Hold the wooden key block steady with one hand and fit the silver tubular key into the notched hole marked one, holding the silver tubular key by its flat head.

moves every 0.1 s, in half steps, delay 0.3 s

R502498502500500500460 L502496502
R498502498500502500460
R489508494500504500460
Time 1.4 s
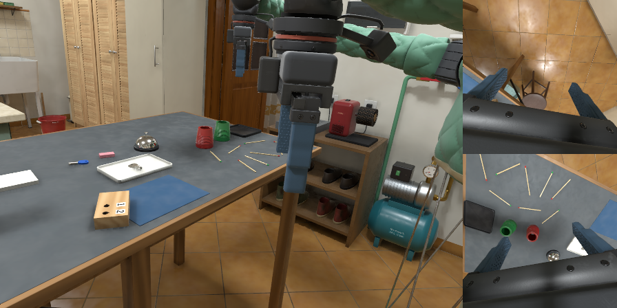C520 R507521491500600500492500400110e583482591 L517532335500600500493500400110e617495258

R474520486500508500460
R456532474500512500466
R440544464500516500500
R427554458500520502500
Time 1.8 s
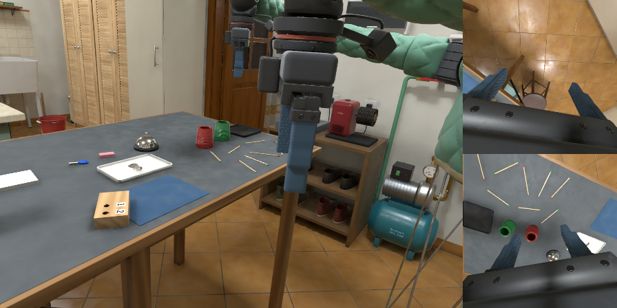C520 R505523490500600500490500400070e581483590 L518532335500600500493500400110e617495258

R423560455500522502500e443526426
R422560453498522502500e444524421 L504496501
R421558455498522502500
R423558457500520502500
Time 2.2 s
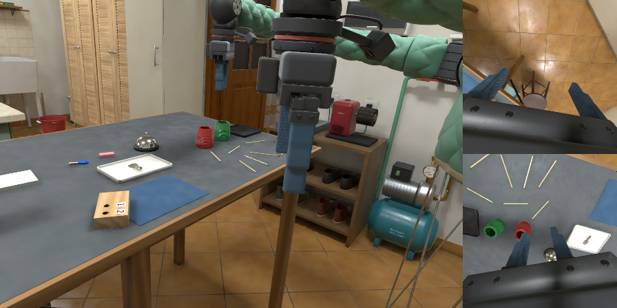C520 R491533481501600500478501402038e573487580 L517532335500600500493500400110e617495258

R422558453500522502500
R420560453500522502500 L503496504
R421558455500522502500
R420560453500522502500e458536391
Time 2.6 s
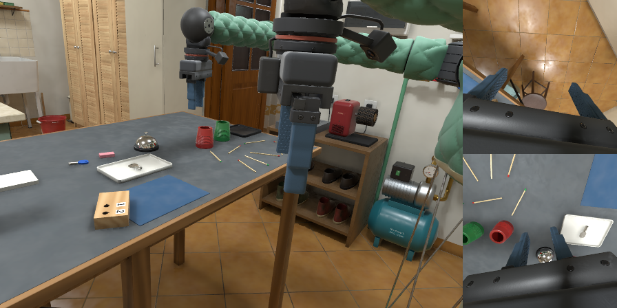C520 R474546471501600500463501407038e563492565 L518532335500600500493500400110e617496258

R420558453499522504500e459538385
R420558453500522502500e463542370
R427556458500520502500e469544369
R436546461500518502500e474538368
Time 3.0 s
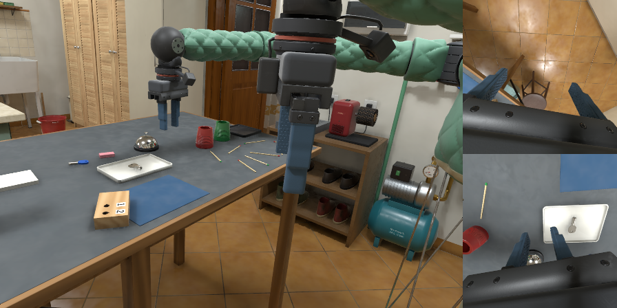C520 R457559460501600500448501414038e554499547 L517532335500600500493500400110e617495258

R450536473500514502500
R469522482501510504500
R485510494
hold
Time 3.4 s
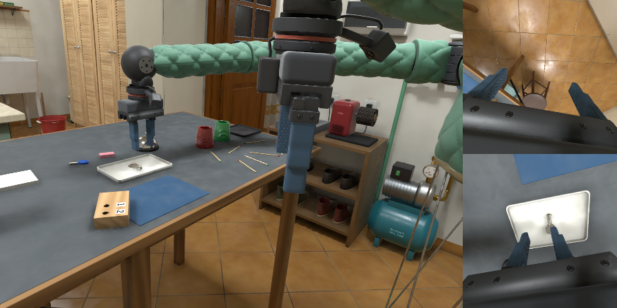C520 R442571451501600500437501422038e549505524 L517532335500600500493500400110e617495258

hold
hold
R502498500
R502504500
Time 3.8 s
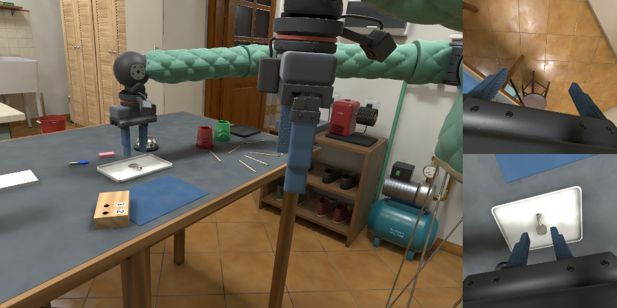C520 R438574450500600500435500424038e548507516 L518532335500600500493500400110e617495258

R502512500 L502496502
R504524499
R504534499498502500500
R502534500
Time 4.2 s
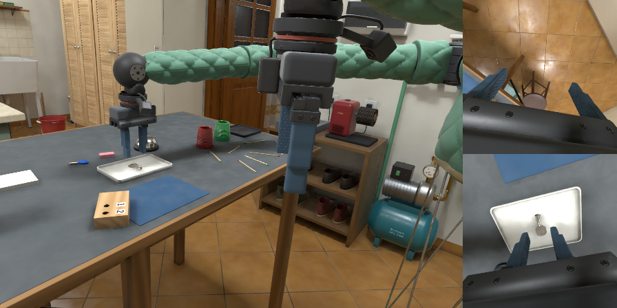C520 R438575449500600501435500424038e548508516 L517532335500600500493500400110e617495258

R502528502
R504516501
R505506503
hold
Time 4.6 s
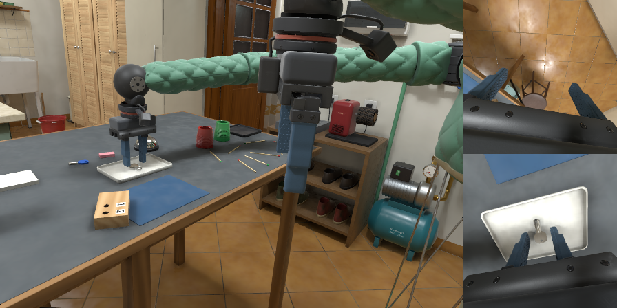C520 R438582449500600500434500425038e548512515 L517532335500600500493500400110e617495258

hold
R502496502500500500481
hold
hold
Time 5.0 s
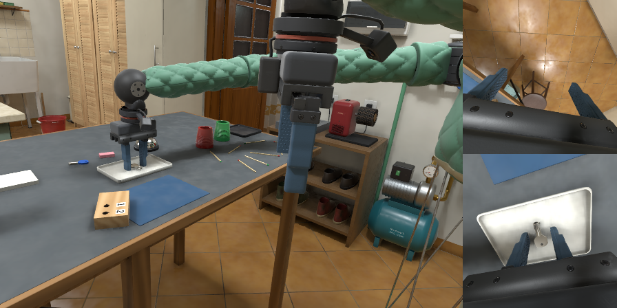C520 R438584449500600500434500425038e548514515 L518532335500600500493500400110e617495258

hold
hold
hold
R504496501500500500495
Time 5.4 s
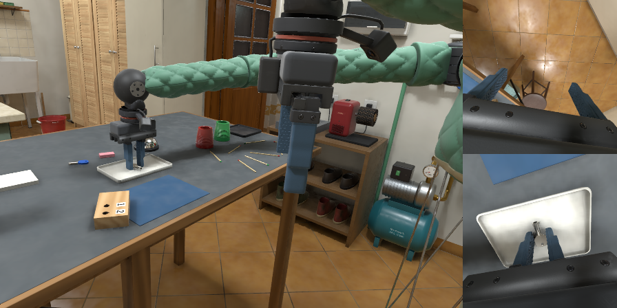C520 R438584449500600500434500425022e548514514 L517532335500600500493500400110e617495258

hold
hold
hold
R503488504 L502496502500500500460
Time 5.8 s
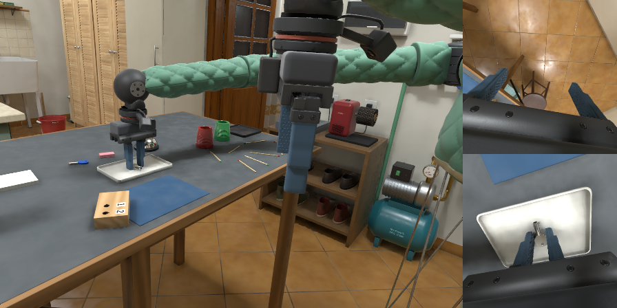C520 R438584449500600500434500425022e548514514 L518532335500600500493500400110e617495258

R502476502 L502496502500500500460
R504460497500496502500 L502496502500500500460
R505454491499492504500e494482473
R504456483497484508500 L505496503500500500460
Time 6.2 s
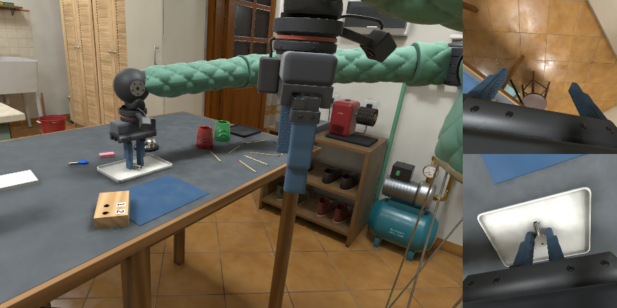C520 R438583449500600500434500425022e548513514 L517532335500600500493500400110e617495258

R502464475498478510500 L503496504500500500460
R501474467496472515500 L502496502500500502460
R500484462496466517500 L502496502500500500468
R502490461496466517500 L502496502
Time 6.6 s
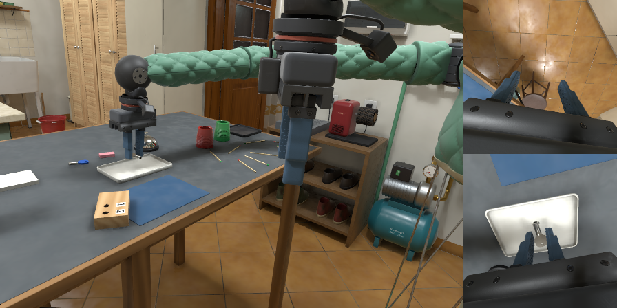C520 R438575446496600499441497420022e548508516 L518532335501600500493500400058e617495258

R502488461494466517500
R502488461495464519500
R504488459495464519500e498508486 L501496504
R504488457496466517500 L493498507502502502500
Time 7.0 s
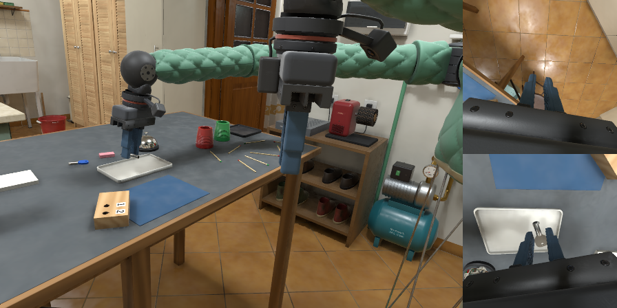C520 R438572438485599494462489408022e548507518 L517532335501600500493500400015e617495258

R502486459496466517500 L482502513506504501500
R502488459496466517500 L459506522514506498500
R504488459494466517500 L439510535519508495500
R504488459494466517500 L422516546523512495500
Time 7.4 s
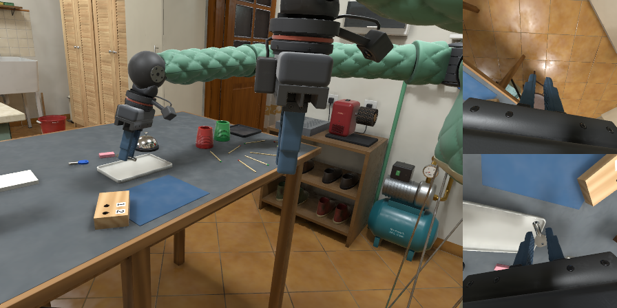C520 R438570429475596486489483402022e548507520 L516532335500600502492502400015e616496258

R504486459495464519500 L410518550528514496500e420508548
R504484459495464519500e497518478 L406518550530514496500
R504486459497466519500e498516476 L408514550530512496500
R506484457497466519500e498520472 L407516552532514495500
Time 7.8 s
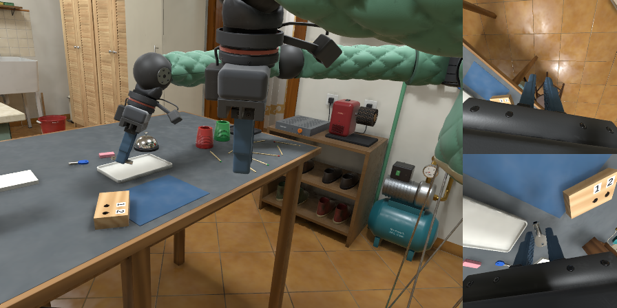C520 R438568420469592476516480403022e548509521 L502536342504599516485517403015e607497263

R506488459494466517500e498530472 L408516550530514496500
R506486459494466517500e495528468 L408516550530514496500
R506486459494464517500e500528470 L408516550530514498500
R506486459496464517500 L408514550530512498500
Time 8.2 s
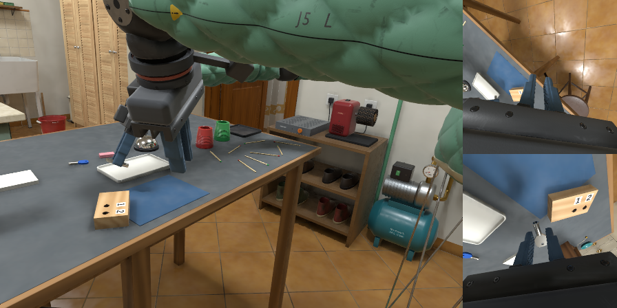C520 R439566410464587465542481411022e548511521 L481540352511592537477539411015e591499273

R506484459497466519500 L408514550530512496500
R510486456495466519500 L406516550530514496500
R508486458494466517500 L410514550530514496500
R508484458494464517500 L423518552528512496500
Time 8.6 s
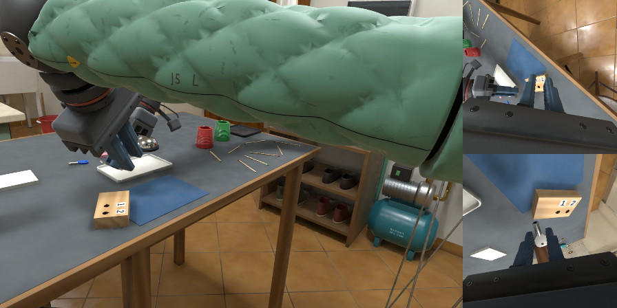C520 R439564401465581453566485426022e548514519 L461543362518582555470558424015e574504288

R508486458496466517500 L441522549522510497500
R509488462496470517500 L466524545514506498500
R509484466496474515500 L490522542508504499500
R509488478498482510500 L504516530
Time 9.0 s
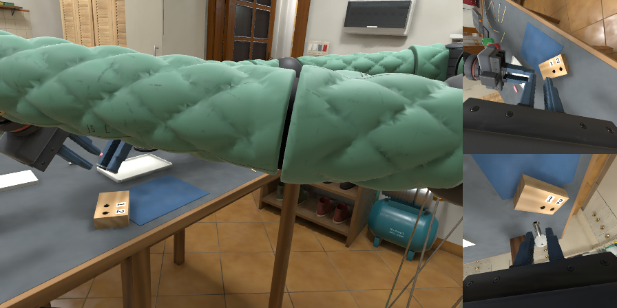C520 R440562392469575441584492446022e548519515 L442548371527568568466573441015e556512313

R506492487499488506500 L509510521502500502500
R503494495499494504500
L505500505
L503496504
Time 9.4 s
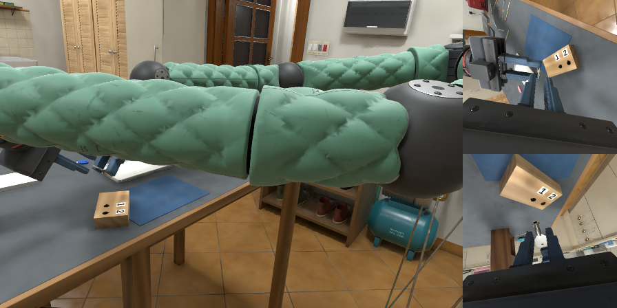C520 R442560386473571435592499461022e549523511 L439553379530564571465577446015e551516325

hold
R504496501 L504496501
hold
R505494503
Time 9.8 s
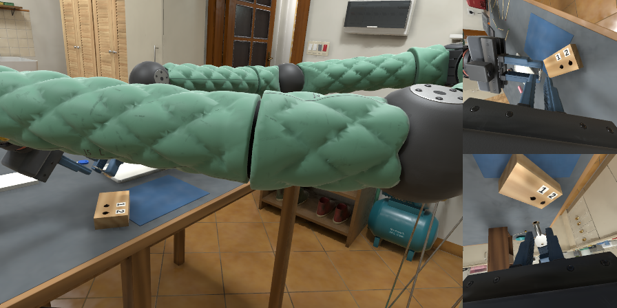C520 R442560385473570434593500462022e549524510 L439554380529563572465577446015e551517325

R507490503e499500478
hold
hold
L504494501
